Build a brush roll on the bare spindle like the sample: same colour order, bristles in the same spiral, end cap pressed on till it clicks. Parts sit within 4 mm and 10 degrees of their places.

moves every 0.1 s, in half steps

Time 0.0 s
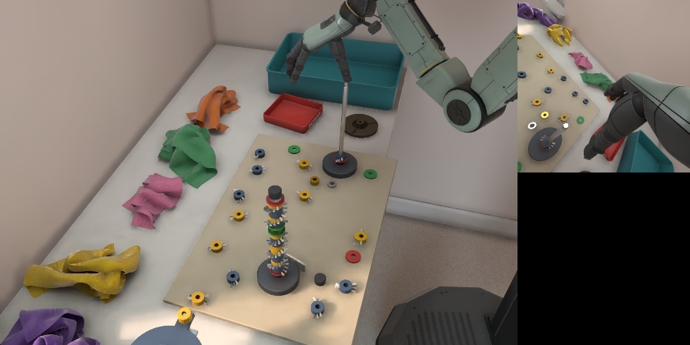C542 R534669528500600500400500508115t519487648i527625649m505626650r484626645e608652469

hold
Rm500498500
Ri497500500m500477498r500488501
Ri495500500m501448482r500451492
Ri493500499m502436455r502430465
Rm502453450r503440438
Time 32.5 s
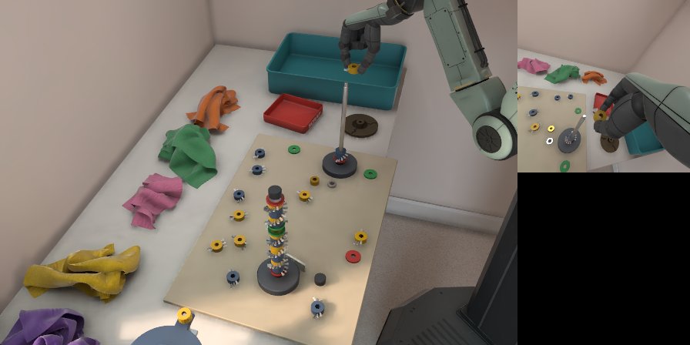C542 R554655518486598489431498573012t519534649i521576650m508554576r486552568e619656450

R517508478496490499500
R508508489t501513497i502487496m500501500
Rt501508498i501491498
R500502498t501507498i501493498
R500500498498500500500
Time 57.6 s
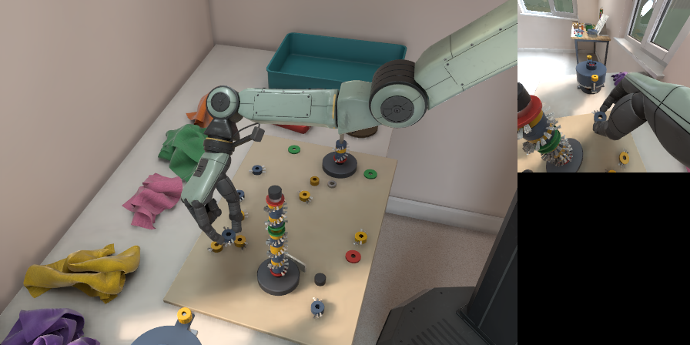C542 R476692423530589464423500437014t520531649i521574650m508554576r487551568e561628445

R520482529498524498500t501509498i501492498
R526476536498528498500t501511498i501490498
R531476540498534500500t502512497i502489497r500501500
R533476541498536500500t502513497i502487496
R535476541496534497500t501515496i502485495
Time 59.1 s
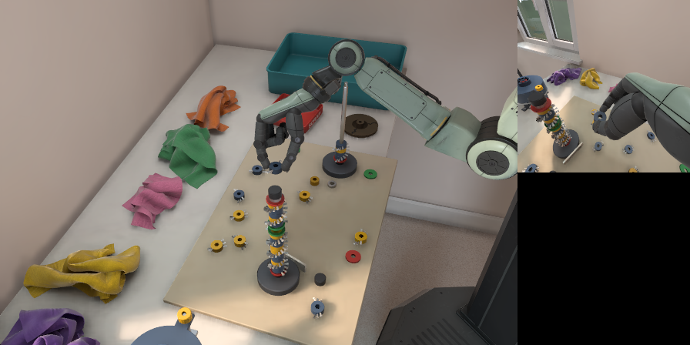C542 R504673455485586452404499529013t521532649i521574650m508554576r487552568e612657438

R546476536498536498500
R544476536500534500500
R544478536500534500500
R545476538500534498500
R545476538500534498500
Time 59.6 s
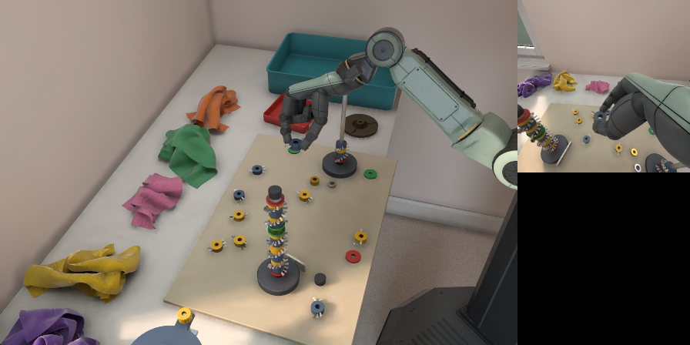C542 R515667465471586458418500557013t521532649i521574650m508554576r487552568e623660432

R543476538500536500500
R543478540500536498500
R543478540502534498500
R543478540502534498500
R543480542500536498500
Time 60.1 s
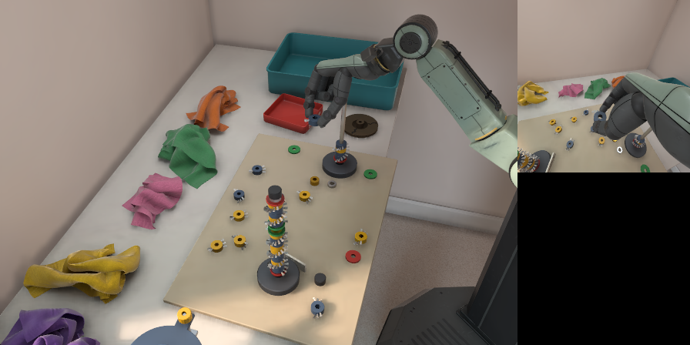C542 R528659478458586472445500583013t521532649i521574650m508554576r487552568e630660428

R543480542500536498500
R545482544500534498500
R545486544501534496500
R542488546501536496500
R542492548503536496500
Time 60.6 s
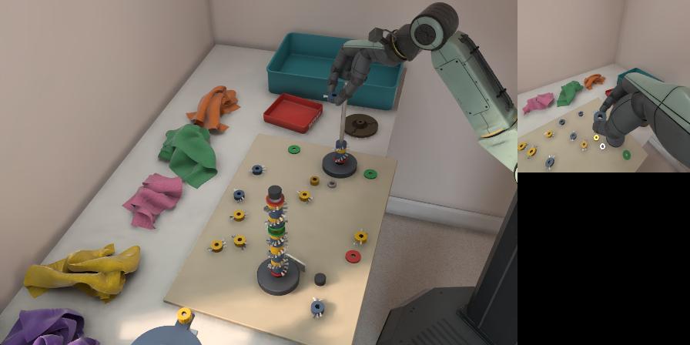C542 R540654491451587488476501597013t521532649i521574650m508554576r487552568e631660427

R542496548503536496500
R544500548501536496500
R542504550500534498500
R540508548501534496500t500516496
R535510541501530496500
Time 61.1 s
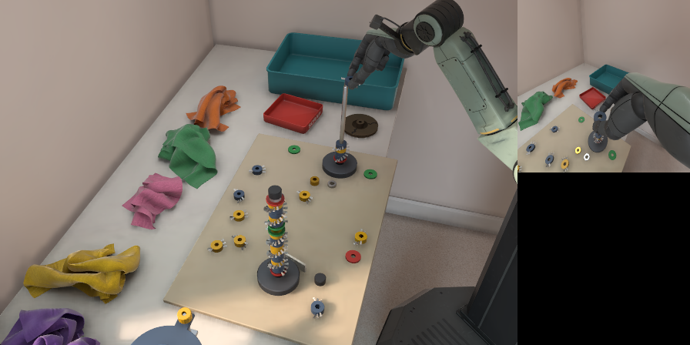C542 R552654505452587504510500600013t521532649i521574650m508554576r487552568e631660428

R528512534501526496500
R521510525500518498500
R512506516500512498500t500514497i502486496r500500499
R505504507t500509498i502490497
Rt499507498i501492498
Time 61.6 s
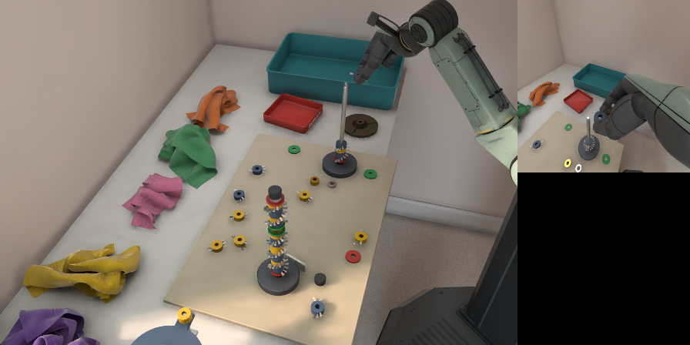C542 R557656511454588512525500597013t520532649i521574650m508554576r487552567e630660428

R500500500m500500501r500500501
Rt500508498
hold
hold
R490500503
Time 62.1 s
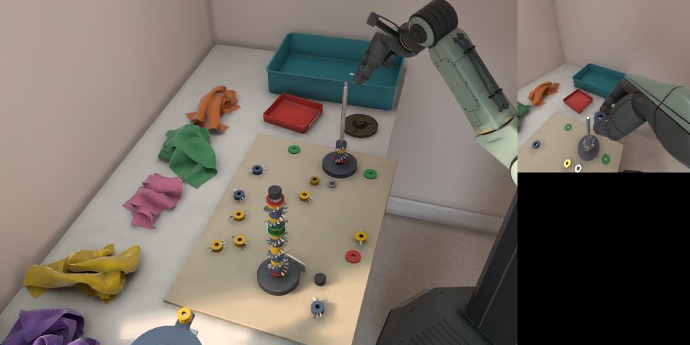C542 R557656511454588512525500597014t520531649i521574650m508554576r487552568e630660428

R479500507500498500500
R473502509500496500500
R473504507
R479504505500498500500
R486506502
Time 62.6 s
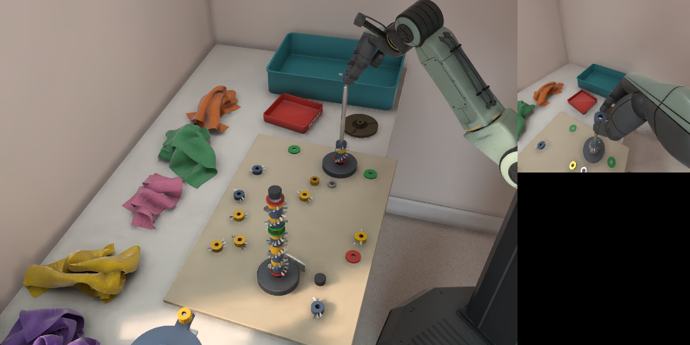C542 R550657513454588511523500597014t520531649i521574650m508554576r487552568e626660432

R494508501
R498508500
R500512500
R500516500
R500516500
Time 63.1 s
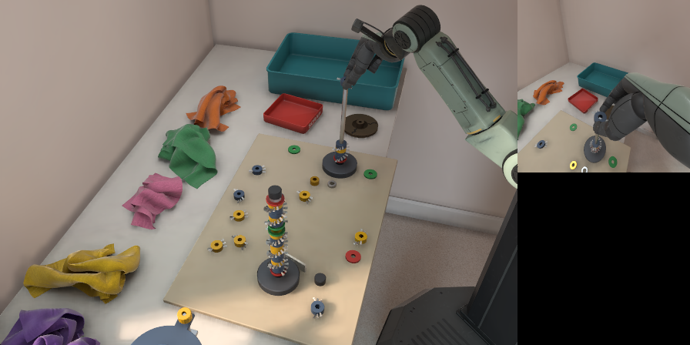C542 R549660513454588510522500597014t520531649i521574650m508554576r487552568e627660431

R500516500
R500528500
R500546500
R502564500
R502578500
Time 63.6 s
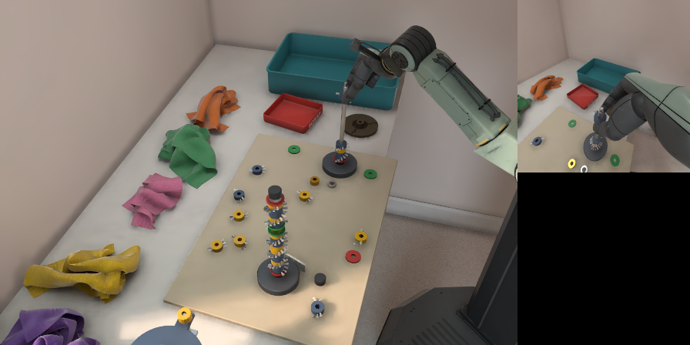C542 R549671513454588510522500597014t520531649i521574650m508554576r487552568e632660427

R500590500
R500596500t502509499
R500594500t502511498i501490497
R502588498t502512498i502489497
R500572500t501514497i502487496r500500499
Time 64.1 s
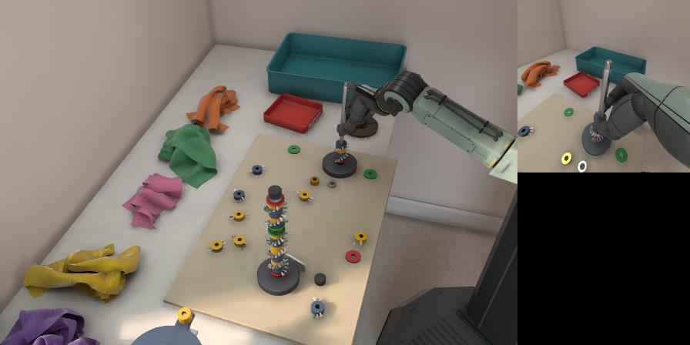C542 R550698513454588510522500597013t521531649i521574650m508554576r487552568e638660422

R500556500t501515496i502486495
R500538500t501517496i502485495m500500499
R500524500t501512497i502489497
R500510500t501508498i501493498
hold
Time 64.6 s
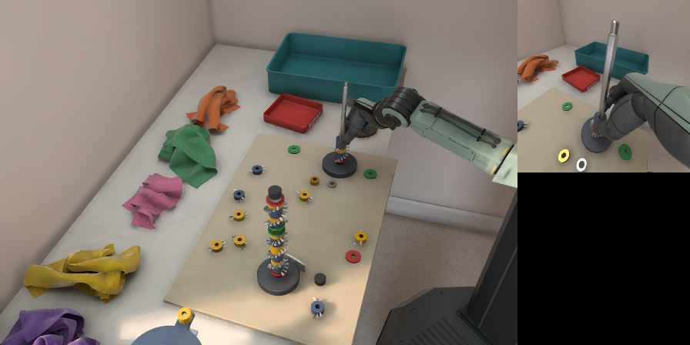C542 R549706513454588511522500597014t521531649i521574650m509554575r487552567e638660421

R500500500m500500501r500500501
hold
Rt501506499i501494499
R500502500t500502500i500498500
Rt500499500i500501500m500500499r500500499
hold
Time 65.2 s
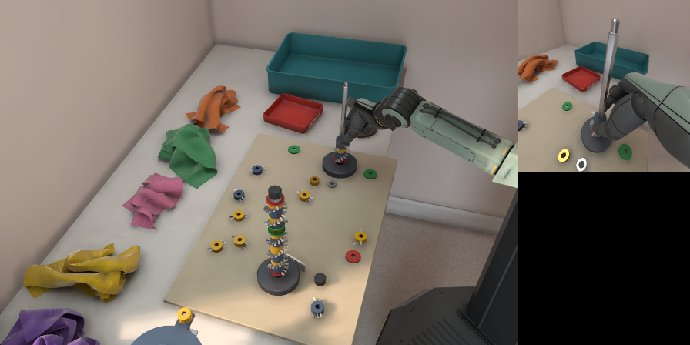C542 R549706513454588511522500597016t521530649i521575650m509554576r487552568e638660421

Rt500499500
Rt500499500i500501500
R502496500t500497500i499503500
R512490498t500494500i499509500m500499503r500498504
R525484491500498500500t500492500i499512500m500499505r500497507
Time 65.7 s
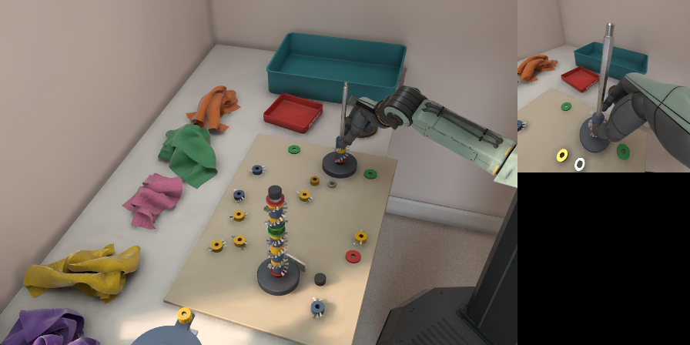C542 R551705513454588510522500598023t520525649i520581650m509553577r487551569e639660420

R539480483500496500500t499491500i499513500m499499510r500497509
R544478471500494498500t499495500m499500510r500499507
R530482454500492498500t499498500r500500505
R508488437500492498500t500501500r500500503
R479492431498490498500t500502500m500500502
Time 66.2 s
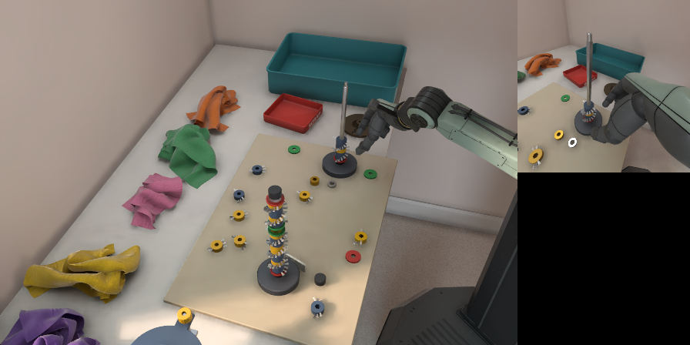C542 R558700500455589508516499599034t520519649i519592650m508552588r487549579e649658412

R450494433499488496500m500500502r500500501
R427498444499484496500
R411500456498482498500
R403500469498480500500
R398502479498478500500
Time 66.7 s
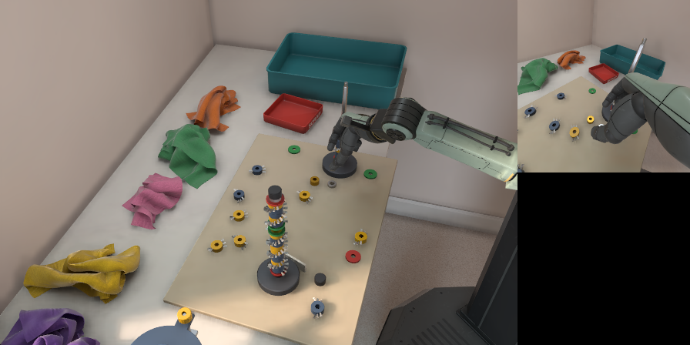C542 R539700488457590502502499600033t520521649i519592650m508552589r487549579e645659420

R397502485498478500500
R397504487500478500500
R397506489500476500500
R396506491500474500500
R398506491500474502500
